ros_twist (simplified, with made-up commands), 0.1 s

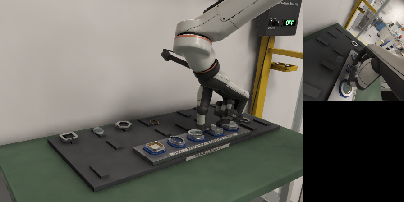R 502 344 35, 0 0 -100, 34 -94 0, 14, tips 25 42 155, 25 90 157, 9 64 89, -14 60 80, -31 59 72. Base. Camera -233 758 370, 91 -28 -30, -28 -96 5

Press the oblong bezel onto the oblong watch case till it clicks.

twist: {linear: {x: 0.000, y: 0.000, z: 0.000}, angular: {x: 0.00, y: 0.00, z: 0.00}}
gripper: {position: 0.000}
thumb: {thumb_x: 0.000, thumb_y: 0.000, thumb_z: 0.000}
index: {index_x: 0.000, index_y: 0.000, index_z: 0.000}
middle: {middle_x: 0.000, middle_y: 0.000, middle_z: 0.000}
ring: {ring_x: 0.000, ring_y: 0.000, ring_z: 0.000}
little: {little_x: 0.000, little_y: 0.000, little_z: 0.000}
cmd_vel: {linear: {x: 0.000, y: 0.000}, angular: {z: 0.00}}
